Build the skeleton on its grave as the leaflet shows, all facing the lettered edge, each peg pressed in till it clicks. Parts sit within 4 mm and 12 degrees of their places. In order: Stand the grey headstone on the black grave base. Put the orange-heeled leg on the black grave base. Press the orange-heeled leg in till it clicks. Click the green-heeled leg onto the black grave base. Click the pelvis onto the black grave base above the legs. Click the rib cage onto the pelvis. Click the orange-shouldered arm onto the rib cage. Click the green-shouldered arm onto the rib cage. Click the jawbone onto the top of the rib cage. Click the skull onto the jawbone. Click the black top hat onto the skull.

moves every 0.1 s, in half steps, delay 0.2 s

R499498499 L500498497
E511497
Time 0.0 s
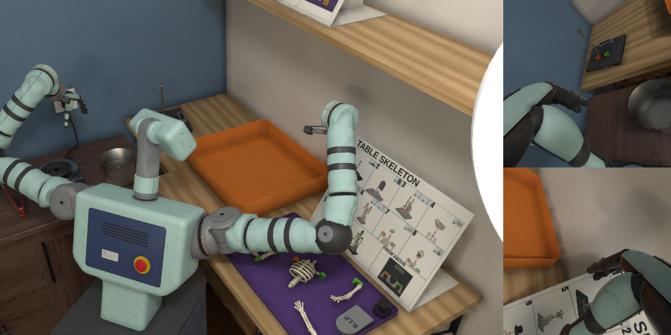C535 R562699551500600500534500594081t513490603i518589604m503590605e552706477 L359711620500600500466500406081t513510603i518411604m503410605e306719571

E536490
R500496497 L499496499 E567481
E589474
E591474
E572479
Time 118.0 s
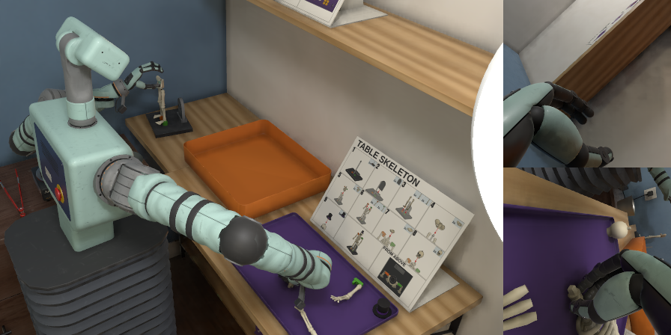C535 R532760490528590534424500564009t513529605i518553605m504550604e499668431 L422692657589525538476597494043t513488604i518434605m504433605e319725604

Rt500498500i500502500m500503501
R499498502t500493500i500506500m500506501
Rt500491500i500508500m500507501
Ri500508500
Ri500506500
Ri500504500
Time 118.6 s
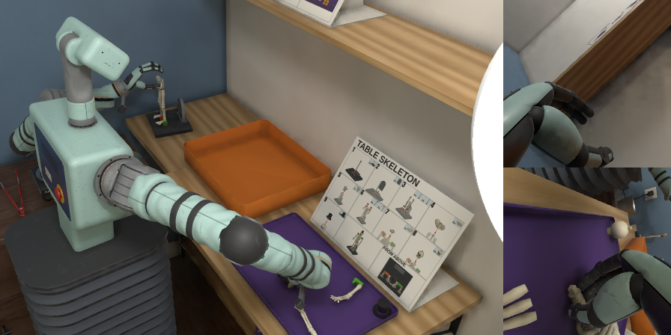C535 R532760490528590534424500564024t513522605i518559605m504557605e499668431 L422692657589525538476597494043t513488604i518434605m504433605e319725604

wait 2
Ri499500500
hold
Ri500498500
Ri500496500
R498496499499500502500t500504500i501498500m500497500
R498496499493500512500i500496500
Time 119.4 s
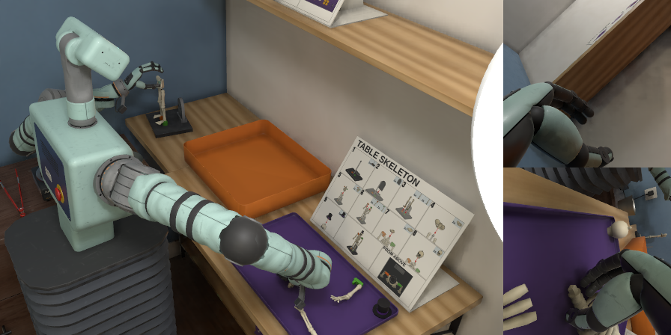C535 R532760490528590534424500564029t513519605i517563605m504559605e499668431 L423692657589525538476597494043t513488604i518434605m504433605e319725604

R500498500488500521500i500496500
R500498500490500515500i500496500
R499500502t500503499i500499500m500498499
Rt501500500i500498500m500499500
hold
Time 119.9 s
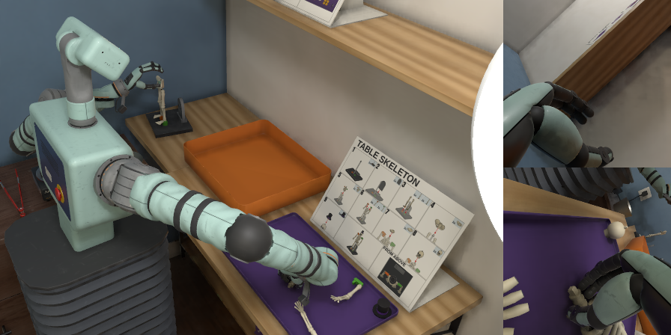C535 R532760490518594528424495565020t512523605i518557605m504556605e502669434 L423692658589525538476597494043t513488604i518434605m504433605e319725604

Rt501502500i500498500m500498500
Rt500505500i500495500m500495500
Rm500495500
Rt500505500i500495500m500495500
Ri500494500m500495500
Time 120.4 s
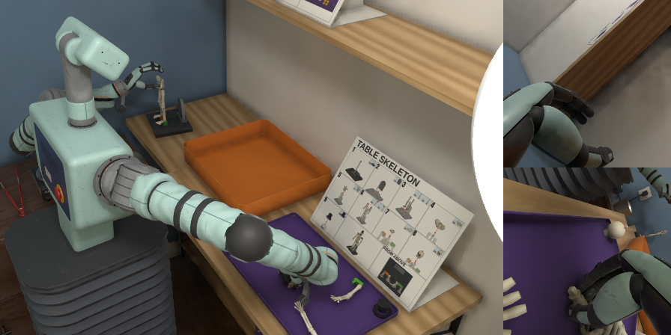C535 R532760490518594528424495565015t512526605i517554605m504552605e502669434 L422692658589525538476597494043t513488604i518434605m504433605e319725604

Rt500499500i500494500m500500499
hold
Rt501511497i500494498m500496499
Rt502520493i500489495m500493498
Rt503526490i499486494m500491497
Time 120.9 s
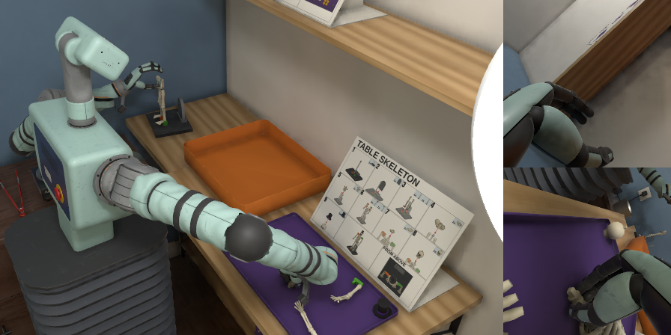C535 R532760490518594528424495565012t512526605i517550606m504550605e502669434 L422692658589525538476597494043t513488604i518434605m504433605e319725604

Rt503524490i499486493
hold
Rm501491496
R498500499
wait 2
R498494499
R498488499
R498478499t503519492i501488496m500492496
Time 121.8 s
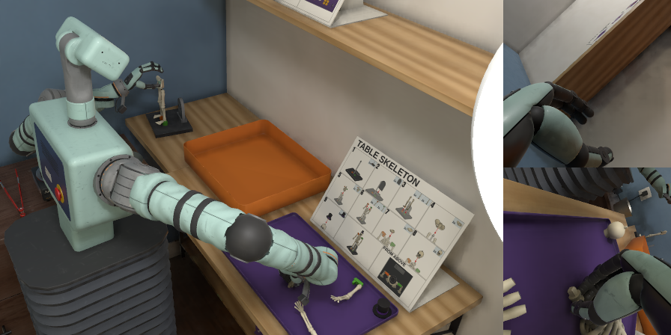C535 R532760490518594528424495565007t512529604i516550605m504549605e502669434 L422692658589525538476597494043t513488604i518434605m504433605e319725604

R498472499t502516494i501490497m500493497
R497474500
R497480500
R498488499
hold
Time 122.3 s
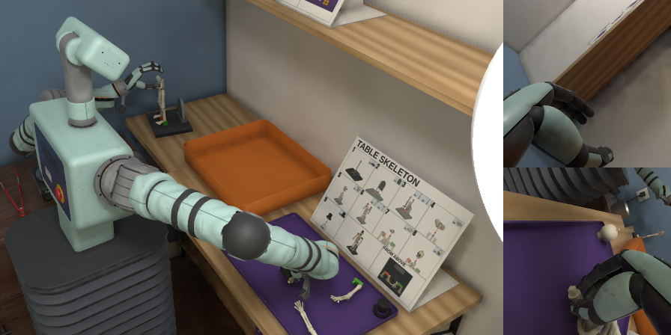C535 R532754490518594528424496565008t513529604i518550605m504549605e500666432 L422692657589525538476597494043t513488604i518434605m504433605e319725604

hold
hold
R496486502500498500500 L500498497504504501500t499505500i500494500m500495500
R495472506500496500500 L502500491510508503500t499511500i500489500m500489500
R492456514497490495500 L508502483518516504500t500515500i500484500m500485500
R487444523493482492500 L517504475525524504500t500515500i500485500m500485500
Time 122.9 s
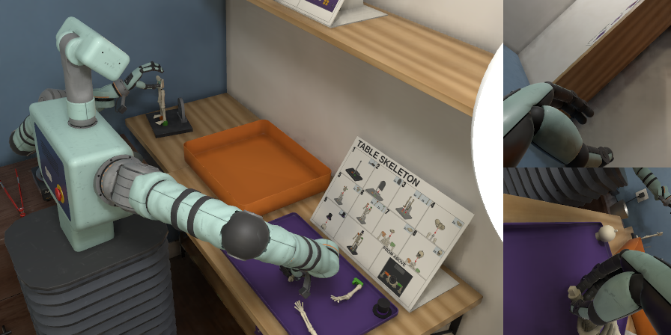C535 R532753490518594528423495564008t513529604i518550605m504549605e500666432 L423692657589524537475597495045t513489604i518432605m504432605e319725604

R481440534489474488500 L526508464529528505500
R476440543487468484500t502518493i498488495m500492495 L533512455532530505500
R472442554488462483500t503520492i498487494m500491495 L539512447533530506500e525504530
R470446563485460483500t503522491i499485494m500491495 L544514441535528507500e527500534
R468450569485460483500 L551518433536528506500
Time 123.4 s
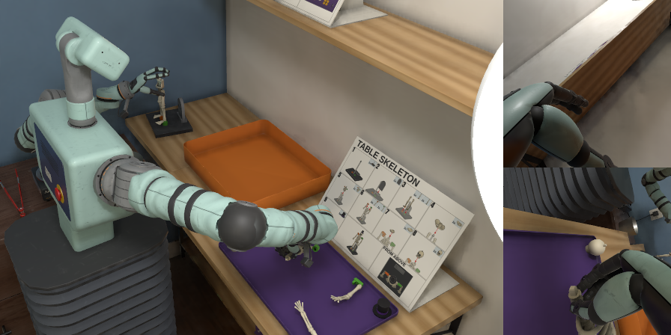C535 R528738499522595524411510544007t512529604i517550605m504548605e500659433 L430695647596520521474592528081t513508604i518413605m504413606e324725611

R464452574488460483500e529478556 L554518428538528507500
R463456575488460483500e532478569 L554518428538526507500
R462458580487460484500 L554520428539524505500
R464460584487462484500 L556520427539522505500
R466464585487462484500 L557520428539520505500
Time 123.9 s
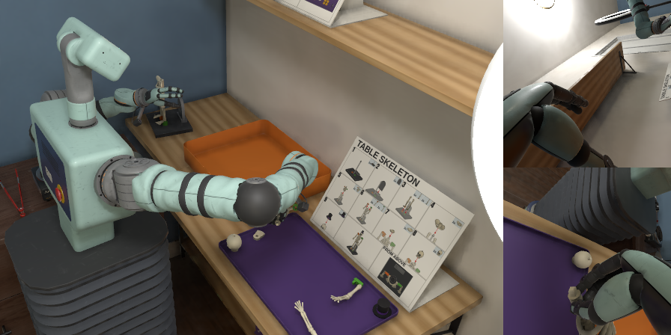C535 R519725520529593521404529504006t512529604i519549605m504548605e508654450 L445701627598521504482574565081t513508604i518413605m504413606e333724621

R466470585487460484500 L556520429541520507500
R466474585488460486500 L555520431541520507500
R470476583488460486500 L553520433542518505500
R472480580487460484500t505522491 L553520433543516504500
R475486577487462484500 L551520436543516504500e580456548
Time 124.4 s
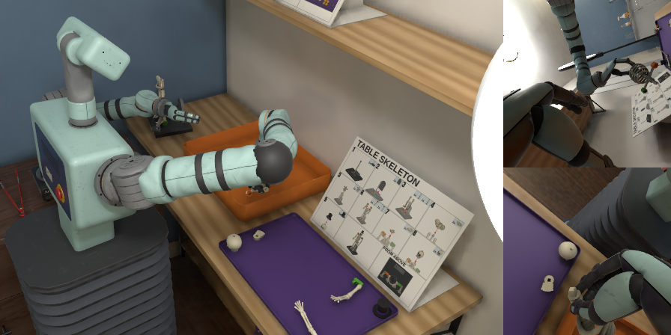C535 R512718542534592520414539468006t512529604i519549605m504548605e513649474 L460707609597525495493547588081t513508604i518413605m504413606e346718633

R480490573487462484500 L548520439545516505500e583452543
R487496568487460484500 L546520445546514503500
R492502562487458484500 L543518452544512502500
R498508554485460483500 L539518457544510502500
R505512545486462482500 L537518460546510500500
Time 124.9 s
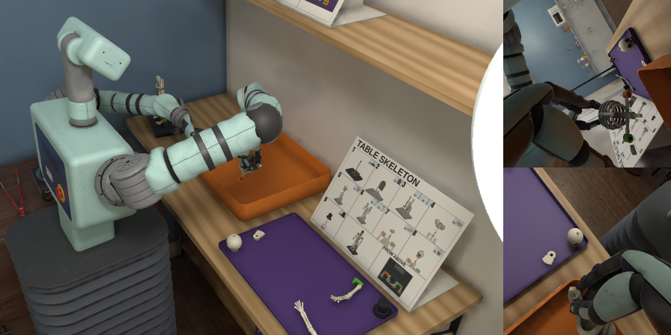C535 R506715566539589521442542430006t512529604i519549605m504548605e505644509 L476715591595529493507502600081t513508604i518413605m504413606e372703646

R511516534488464483500 L533518468543510501500
R514516524488468486500 L527516476537506501500
R513512513492476491500 L519510482527504501500
R509508505495486493500 L512506489516502500500
R504502501 L505502494
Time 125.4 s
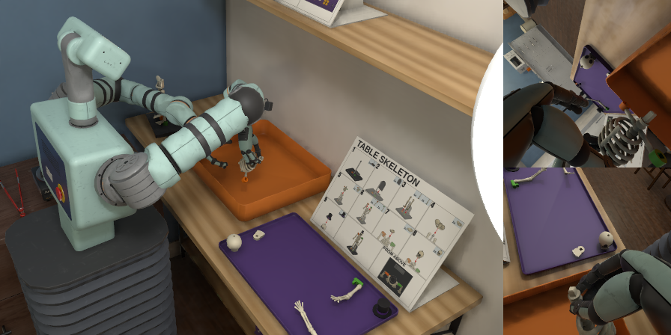C535 R509719577544587523476537410006t512529604i519549605m504548605e497645523 L485721584595531497515464592081t513508604i518413605m504413606e389696646

R501498498501498498500 L500498497503500500500
hold
hold
hold
Rt506522490
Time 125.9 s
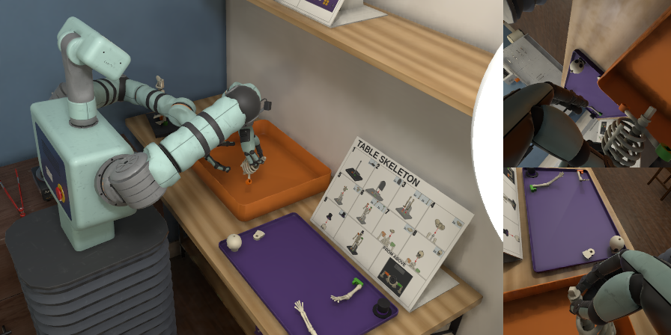C535 R510720578545586524481536409006t512529604i519549605m504548605e496646524 L486722583595531498515459590081t513508604i518413605m504413606e390696646

R499498494 L499498494
L501496493
R499498494
hold
Rt503522491
hold
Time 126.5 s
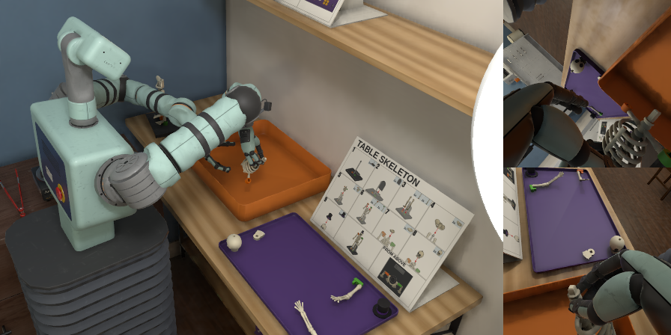C535 R510721578545586524480536409006t514530604i519550605m504548604e496646524 L486722583595531498515459590081t513508604i518413605m504413606e390696646

L502500497
L511504496502500497500
L525510494505500491500
L539516495508500486500
L545516495507500488500
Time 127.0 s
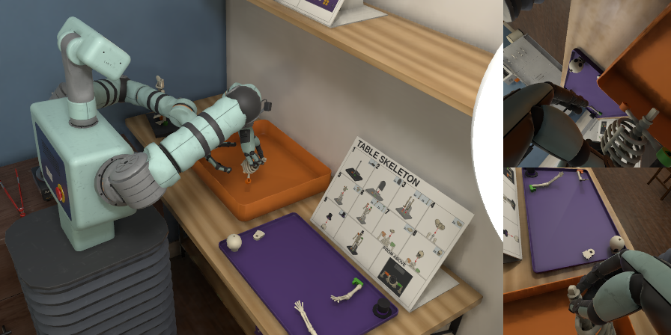C535 R510721578545586524480536409006t514530604i519550605m504548604e496646524 L487722582595530498515459590081t513508604i518413605m504413606e391697645

L542512495506500492500
L535508497504500495500
L531504496
L522502497
L512500497
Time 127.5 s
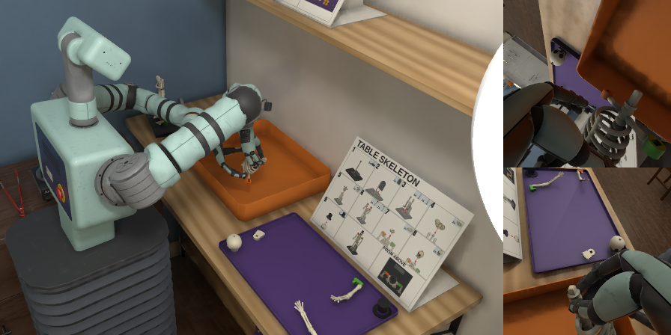C535 R510721578545586524480536409006t514530604i519550605m504548604e496646524 L500727582598521499511453588081t513508604i518413605m504413606e400702640

L504498498
hold
Lt500496500i500503500m500502499
Lt500494500i500505500m500504499
Lt500494500i500505500m500505500
